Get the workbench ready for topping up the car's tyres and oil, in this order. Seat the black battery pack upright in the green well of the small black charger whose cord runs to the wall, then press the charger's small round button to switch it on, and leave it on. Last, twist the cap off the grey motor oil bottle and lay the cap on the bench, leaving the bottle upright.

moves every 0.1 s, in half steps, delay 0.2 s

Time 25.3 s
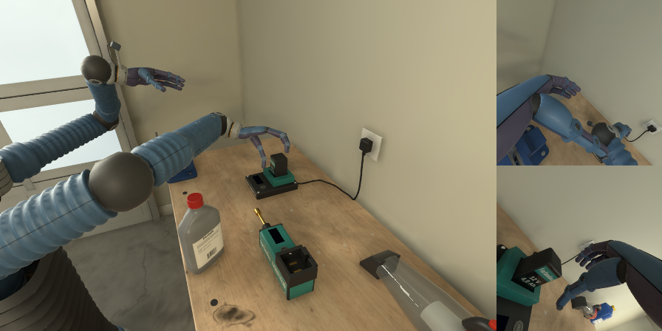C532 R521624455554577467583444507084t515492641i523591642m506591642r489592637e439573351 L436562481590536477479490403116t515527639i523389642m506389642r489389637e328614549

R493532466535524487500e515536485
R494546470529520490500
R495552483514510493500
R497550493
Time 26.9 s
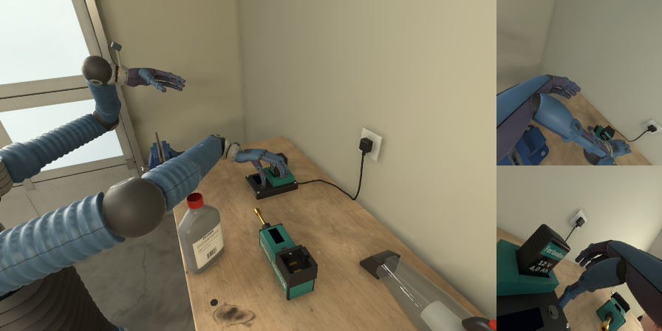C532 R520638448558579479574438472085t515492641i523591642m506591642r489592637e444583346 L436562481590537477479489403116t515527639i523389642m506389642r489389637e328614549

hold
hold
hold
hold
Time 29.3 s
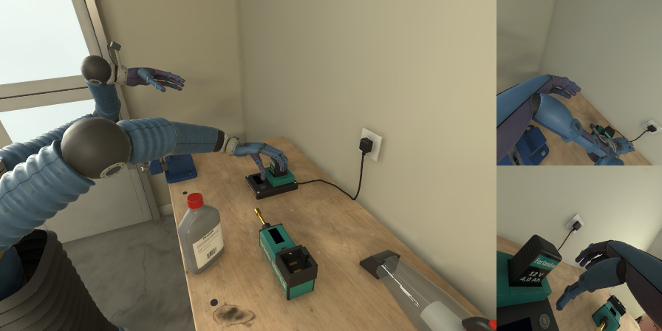C532 R519632448558578479573438472085t515492641i523591642m506591642r489592637e429556358 L436562482590536477479490403116t515527639i523389642m506389642r489389637e328614549

R499496496
hold
R496496497
R496502497e509522504
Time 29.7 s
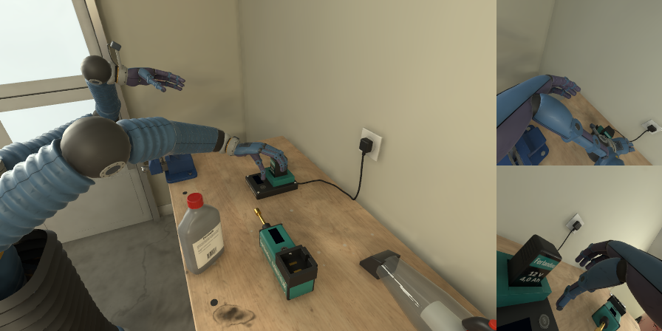C532 R519632448558579479573438472085t515492641i523591642m506591642r489592637e429556358 L436562481590536477480490403116t515527639i523389642m506389642r489389637e328614549

R498508498e515530499
R498510498e515530499
R496508497e515530497
R495506497e515530497
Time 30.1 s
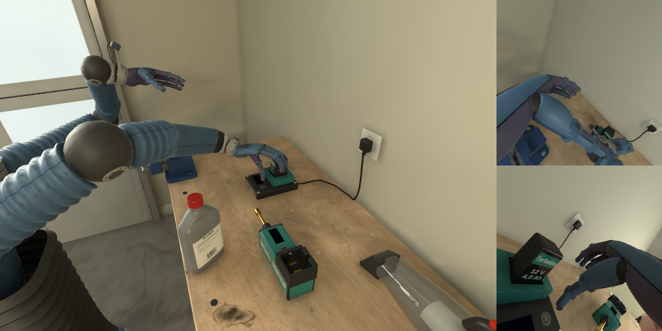C532 R519634448558579479574438472085t515492641i523591642m506591642r489592637e430558357 L436562482590536477479490403116t515527639i523389642m506389642r489389637e328614549

R496508497e515532499
R498508498e517536497
R498508498e516536499
R498510498e514534501
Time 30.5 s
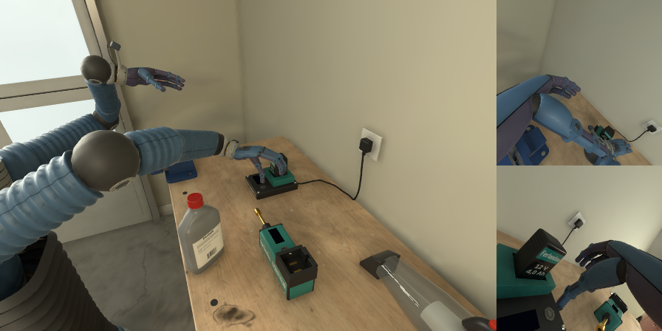C532 R519636448558579479573438472085t515492641i523591642m506591642r489592637e433562355 L436562481590536477479490403116t515527639i523389642m506389642r489389637e328614549

R498508498e514534503
R499506496e514534501
R498508498e513534497
R498508498e512534500
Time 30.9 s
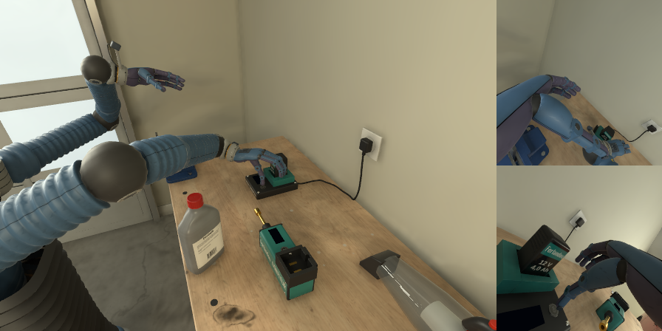C532 R519639448558579479573438472085t515492641i523591642m506591642r489592637e437568353 L436562482590536477479490403116t515527639i523389642m506389642r489389637e328614549

R498508498e512534502
R498508498e512536500
R498508498e510532502
R500510498
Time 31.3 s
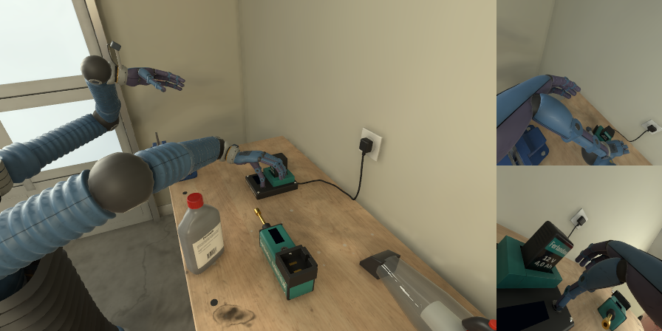C532 R518641448558579479573438472085t515492641i523591642m506591642r489592637e439572352 L436562482590536477479490403116t515527639i523389642m506389642r489389637e328614549

R500496498
hold
Rt501498499
R499498496
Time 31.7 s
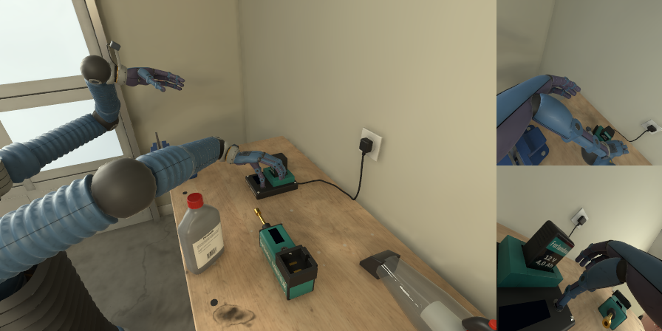C532 R518641448558579479574439472083t514493642i523591642m506591642r489592637e440575351 L436562482590536477480490403116t515527639i523389642m506389642r489389637e328614549

hold
hold
R500468498t501498500
R500444498e491480504
R499452496t500499500
